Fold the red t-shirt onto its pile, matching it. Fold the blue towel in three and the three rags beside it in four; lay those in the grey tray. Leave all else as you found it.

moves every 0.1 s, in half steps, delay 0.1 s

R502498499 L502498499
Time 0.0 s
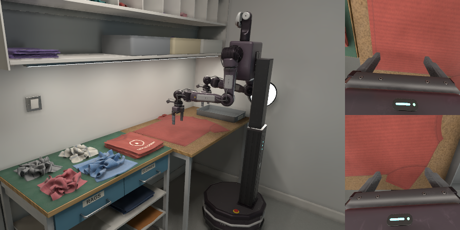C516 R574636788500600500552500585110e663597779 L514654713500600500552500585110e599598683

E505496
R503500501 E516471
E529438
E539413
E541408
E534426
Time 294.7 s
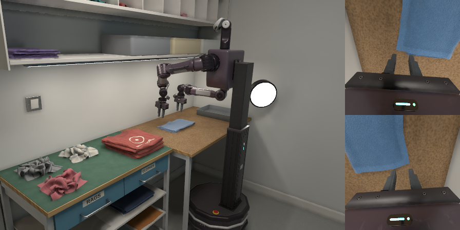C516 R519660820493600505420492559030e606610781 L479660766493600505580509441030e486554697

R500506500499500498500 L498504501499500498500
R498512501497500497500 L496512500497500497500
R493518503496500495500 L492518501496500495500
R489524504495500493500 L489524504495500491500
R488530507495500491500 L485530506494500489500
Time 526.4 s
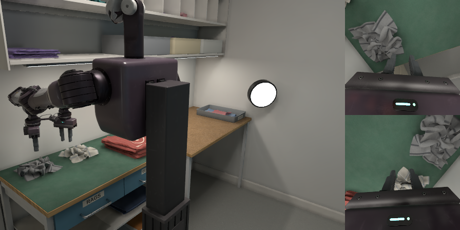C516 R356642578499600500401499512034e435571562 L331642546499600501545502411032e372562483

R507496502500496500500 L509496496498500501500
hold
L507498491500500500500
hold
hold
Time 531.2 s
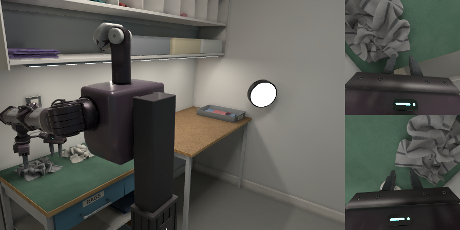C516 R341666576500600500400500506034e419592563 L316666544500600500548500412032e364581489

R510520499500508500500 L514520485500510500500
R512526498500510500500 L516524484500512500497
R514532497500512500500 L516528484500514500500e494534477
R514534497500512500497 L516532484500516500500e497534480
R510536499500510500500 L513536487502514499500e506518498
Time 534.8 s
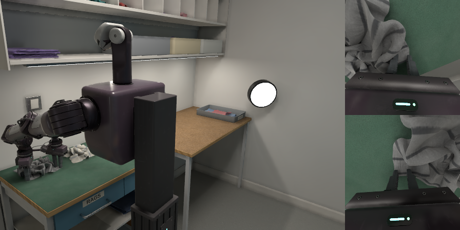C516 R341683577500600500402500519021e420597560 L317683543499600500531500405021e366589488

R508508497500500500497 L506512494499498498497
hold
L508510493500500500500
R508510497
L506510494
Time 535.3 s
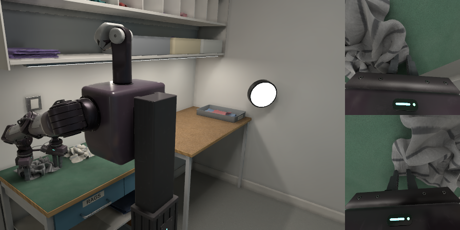C516 R341683577500600500402500520018e420598560 L317683543499600500532500405018e366589488

hold
R508510497500500500495 L506512494500500500495
hold
hold
L506510494
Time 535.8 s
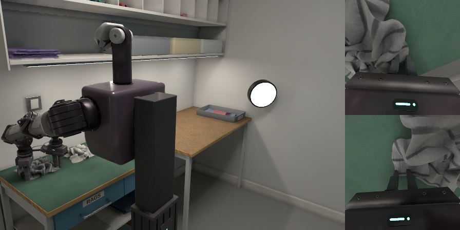C516 R341683577499600501402499519015e420598560 L317683543499600500531501405015e366589488

hold
hold
R508508497499500498495 L506512494499498498496
hold
R508510497 L506510494
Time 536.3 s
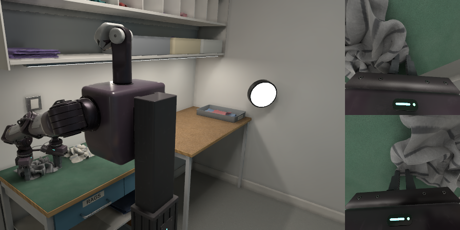C516 R341683577500600500402500519013e420597560 L317683543500600500532500405014e366589488

hold
hold
R508508497
R508508497500500500496 L508510493500500500497
R508508497500500500504 L508510493500500500505
hold
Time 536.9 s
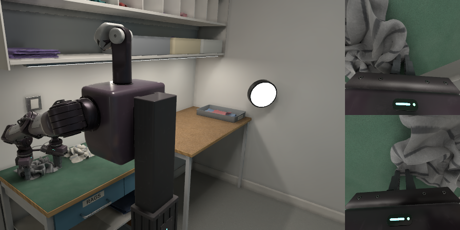C516 R341683577500600501402499519013e420597560 L317683543499600500532501405008e366589488

L506512494
R508508497499502498492 L506512494499500498505
R508508497499502498495
R508508497500500500500 L506510494
hold
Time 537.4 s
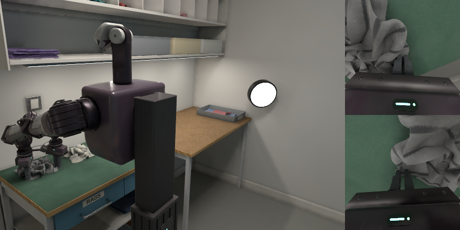C516 R341683577500600500402500520008e420597560 L317683543500600500532500405004e366589488

R508510497500500500497 L508512493500500500492
hold
R508508497 L508512491
hold
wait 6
R508508497497500499500 L508514491
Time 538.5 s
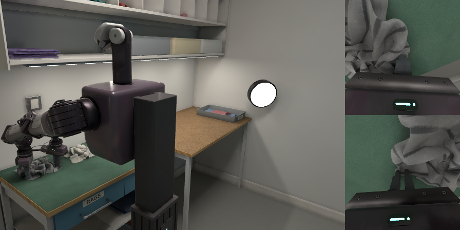C516 R341683577499600501402499520009e420598560 L317683543500600501532501405000e366589488

Re499500496 L508516491497498499500e501518491
R508508497499500498500e503508497 L509516489e500524487
R508506497e505512496 L513516487e499526484
Re505512496 L516516484e497530480
L520516478
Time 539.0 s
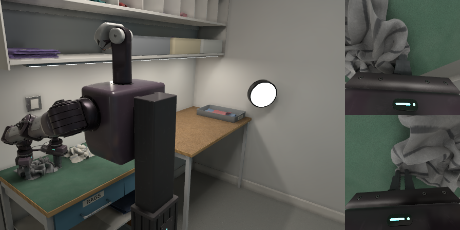C516 R341683577500600500402500520009e421599560 L317683543500600500532500405000e365592485

Re503510497 L525516475
R508504497 L527516474
Re501506497 L527516474
R508502497 L526516472
L526516472
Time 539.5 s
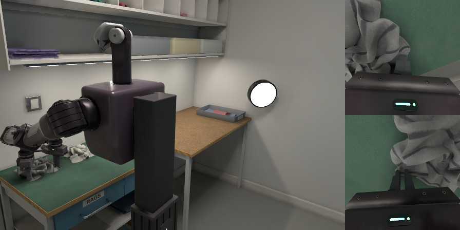C516 R341683577500600500402500520009e422602560 L320683540499600501532501405000e364600478

R508500497 L525516473
R508496497 L523516475
R506494498 L522516478
R506496500 L519516481
R504492499500500500497 L516516484
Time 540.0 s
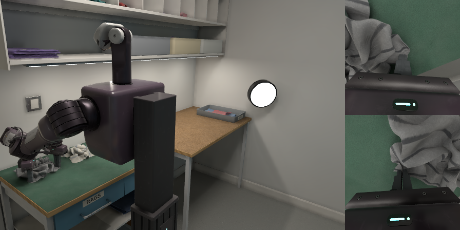C516 R341683577500600500402500520002e422602560 L324683537499600501533501405000e363605472

R506492498
R506492498
L511516488
hold
hold
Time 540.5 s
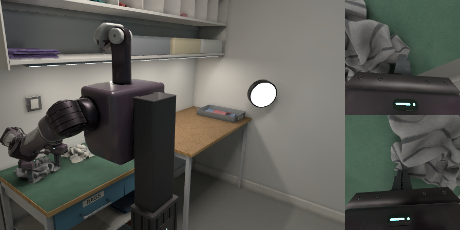C516 R342681577500600500402500520002e423603560 L325683536499600501533501405000e363606471

hold
hold
hold
hold
R501498497
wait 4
L509512489
L509508489
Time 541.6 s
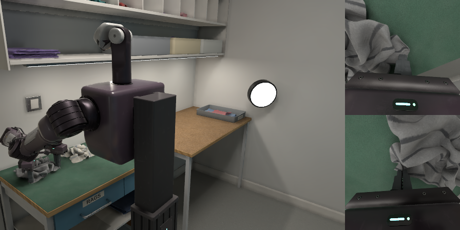C516 R341681577500600500402500520002e422602560 L325683536499600501532501405000e363606471

L508502491
L506496494497500499515
L504492501498494501500
L501490508500488500528
L499490511500486500500
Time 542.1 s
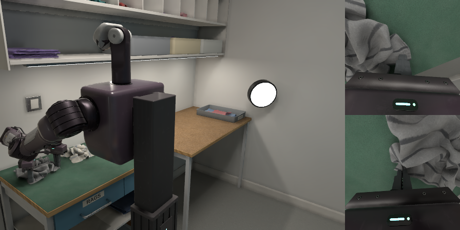C516 R341681577500600500402501520002e422602560 L325683536500600499535499406000e363606471

L498492511500488500533
L501494508500492500500
L501494504500494500500
hold
hold
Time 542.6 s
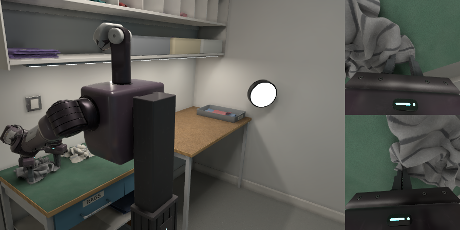C516 R341681577500600500402501520002e422602560 L324681538500600499544499410033e364603475

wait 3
L503498495
hold
hold
L506498498
hold
L503500497
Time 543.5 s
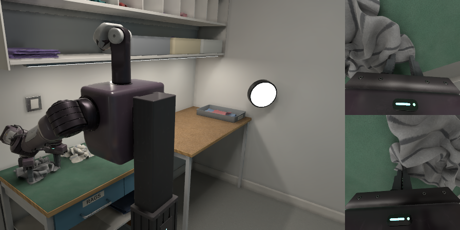C516 R341681577500600500402501520002e422602560 L324681538500600499543499410033e364603474

L504506494
L506514492501500502500
L506514492
L505510496
L505510496
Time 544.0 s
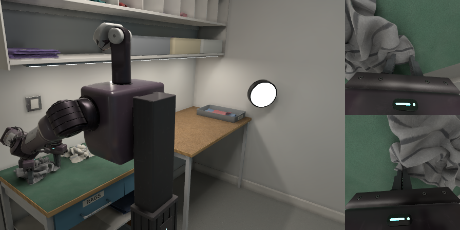C516 R341681577500600500402500520002e422602560 L324683537499600500543500410033e364605473

hold
hold
L505508496500500500496
hold
hold
hold
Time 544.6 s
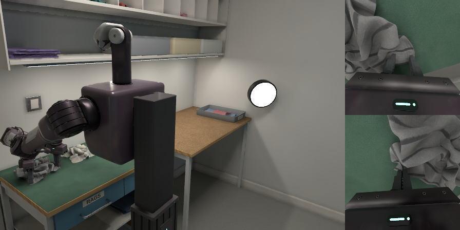C516 R341681577500600500402500520002e422602560 L324683537499600500543500410033e364605473

L505506496
hold
hold
L505508496
L505508496500500500495
hold
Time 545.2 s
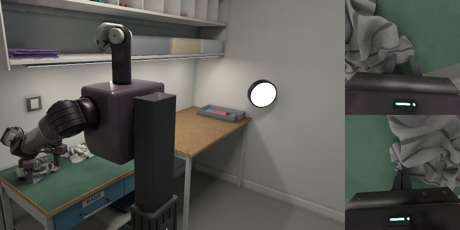C516 R341681577500600500402500520002e422602560 L324683537499600500543500410025e364605473

L505506496502500499495
hold
L503508497500500500496
hold
L504508499500500500495
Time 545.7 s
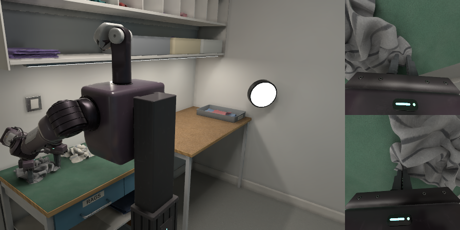C516 R341681577500600500402500520002e422602560 L324683537499600500543500410017e364605472

L504506499
L506506498500498500496
hold
L506508498500500500497
hold
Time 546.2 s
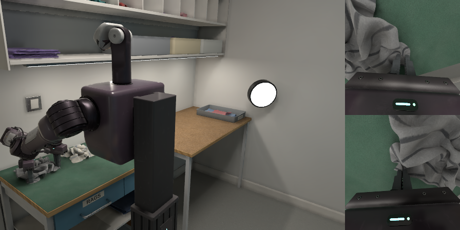C516 R341681577500600500402500520002e422602560 L324683537499600500544500410005e364605473

L504506499
hold
L506506498500500500497
hold
L506508498
hold
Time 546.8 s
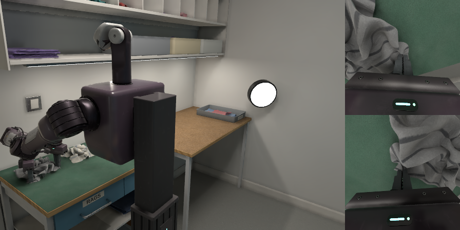C516 R341681577500600500402500520002e422602560 L324683537499600500543500410002e364605473

L506506498
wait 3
R504494499 L506504498
R504486499e497484499 L506496498e502486506
R504474499e497470499 L506482498e503470508
R506462498e496456499 L504466499e501458508
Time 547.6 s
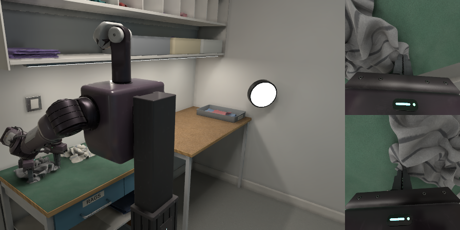C516 R341680577501600499402501520002e422601560 L324683537499600500543500410002e364604472

R508452497e496454499 L506452498e500454506
R508444497e496452501 L506442498e498450507
R508450497e496452499 L504450499e499450509
R506454498e496452499 L503456497e499452509
R505458496e496452499 L504460499e501454508
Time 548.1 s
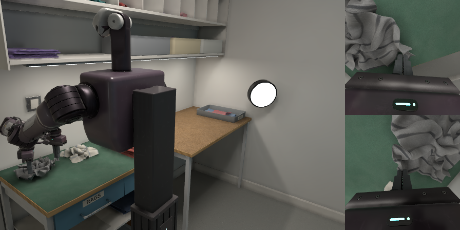C516 R341667577500600500402500520002e423591560 L324670537499600500543500410002e364593472

R505458496e494450500 L504458499e501454508
R506456498e496452499 L505458496e501454508
R506454500e496452499 L503456497e500452506
R508456497e496450499 L504456499e501452508
R508454497e494448500 L504454499e501452508
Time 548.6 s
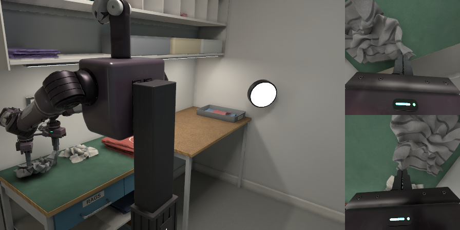C516 R341655577500600500402501520002e423580560 L324659537499600500543500410002e364582472

R506456498e494448500 L506458498e501452508
R506458498e493450498 L504458499e501452508
R505458496e495452497 L503456497e499452509
R506456498e496452499 L505456496e499452509
R508458497e494450500 L504460499e501454508
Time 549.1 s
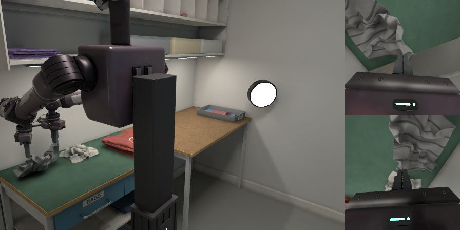C516 R341644577500600500402501520002e423568560 L324647537499600500543500410002e364571472

R508466497e493450498 L504468499e501456510
R506478498e492458496 L506478498e503464508
hold
hold
hold
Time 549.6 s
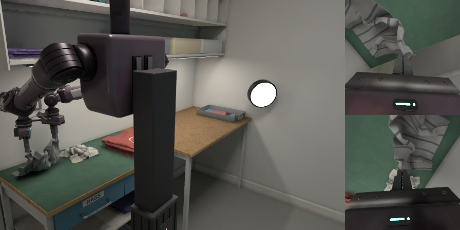C516 R341639577501600499402501520002e422559560 L325642537499600500543500410002e364562472

hold
hold
R508494497
hold
hold
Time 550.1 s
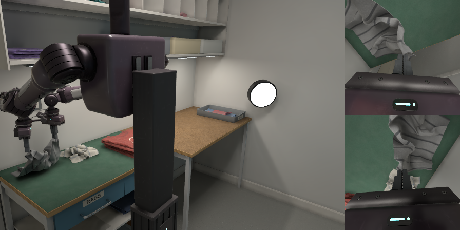C516 R341639577500600500402500520002e423559560 L324642537499600500543500410002e364563472

hold
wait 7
R510490499501502504500 L503490497503498501500
R516484497504504507500 L503480495506498504500
R523478494506506511500 L504472492507498508500
R527470493506508513500 L504464492508496512500
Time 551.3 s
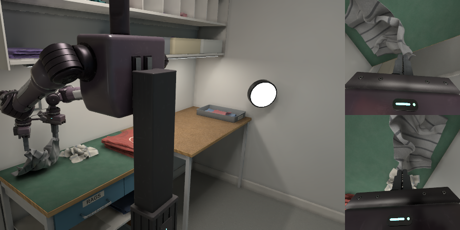C516 R342637577497600502402496522002e426564560 L324639537497600503544504410002e364564470

R530466494510510516500 L503458491511496515500
R528464497512512517500 L501454491513496514500
R528464495510510518500 L501456491514496516500
R524462496511508520500 L503458490512496517500
R522462497513508521500 L508462491513498519500
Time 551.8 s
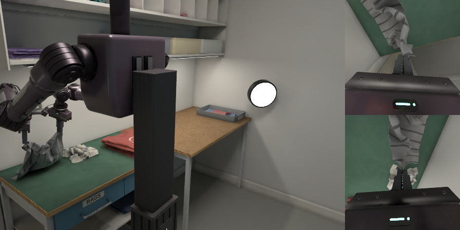C516 R349627576481597513407478530002e439579558 L324628534482597514546521414002e364571458

R520462497513506521500 L510462492515500518500
R520464497511504520500 L509462490515500518500
R518462496511504520500 L507462489513500521500
R518462496511504521500 L508462491513500521500
R520462497513506521500 L509462490515500520500
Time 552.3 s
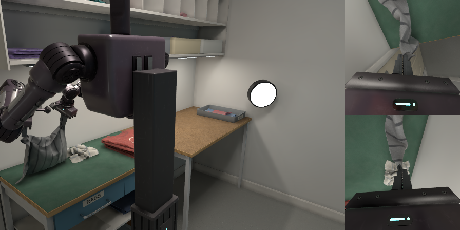C516 R354617575464590526415457531002e453587559 L325618532465590526541540418002e366576444

R520462497513504521500 L509460490515500520500
R520460497511504521500 L509460490513500519500
R520458497511504521500 L511458490513500519500
R520458497511502521500 L512456492515500520500
R520456497511502521500 L512456492515500520500
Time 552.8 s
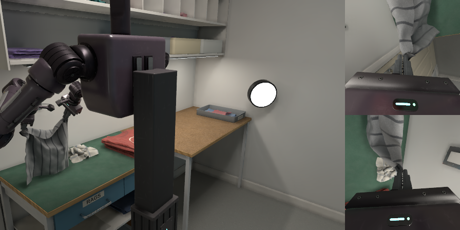C516 R359607574449577538427438527002e467585572 L328607530449577537532557425002e366575430

R521456495513502521500 L512456492515500520500
R520456495513502521500 L514456491515502520500
R520458495511502521500 L511456490515502520500
R518462496511500520500 L509460490512500517500
R516468497510500516500 L508466493511500515500
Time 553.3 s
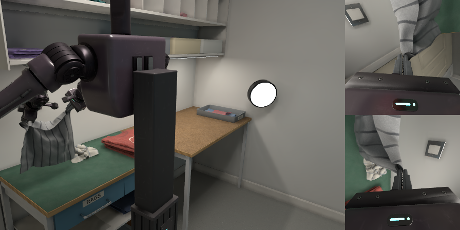C516 R364595573436560547442421520002e474569592 L331596527436561547519572433002e362565414

R514478497506502511500 L507476496510500511500
R510486499503502508500 L505482496506498506500
R506492498501500504500 L503490497503500503500
L502496499501500502500
hold
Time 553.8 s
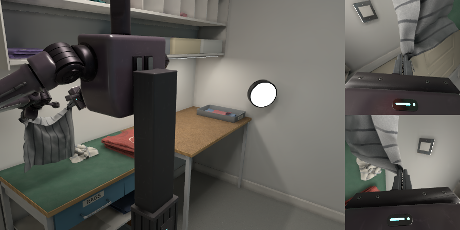C516 R366591573432553550448416517002e474555600 L331591526432553550514577437002e359556409

hold
hold
hold
hold
R502500499
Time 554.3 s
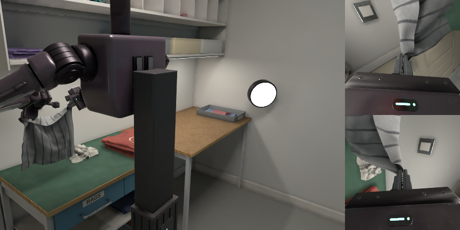C516 R366591573432553550448416517002e474556600 L332591526432553550514577437002e359556409

hold
hold
hold
L502500499
R502498499
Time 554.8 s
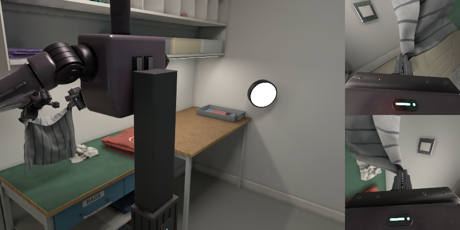C516 R366591573432553550448417517002e474555600 L332591526432553550514577437002e359556409

L502498499
hold
hold
hold
hold
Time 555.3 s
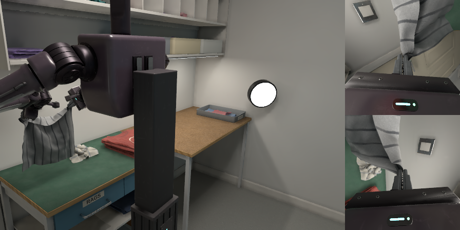C516 R366591573432553550448417517002e474555600 L331591526432553550514577437002e359556409

hold
hold
hold
hold
hold
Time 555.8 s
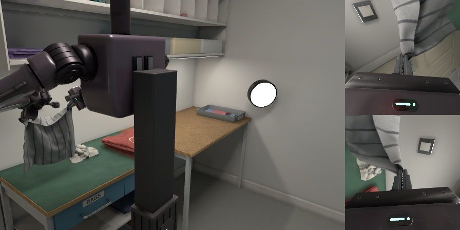C516 R366591573432553550448416517002e474555600 L331591526432553550514577437002e359556409

hold
hold
hold
hold
hold
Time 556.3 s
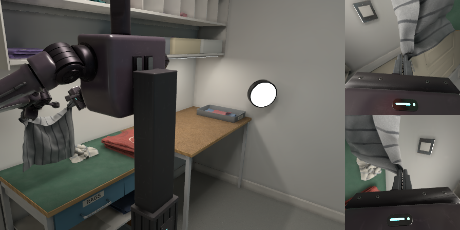C516 R366591573432553550448416517002e474555600 L331591526432553550514577437002e359556409

hold
hold
hold
hold
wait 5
B496497500
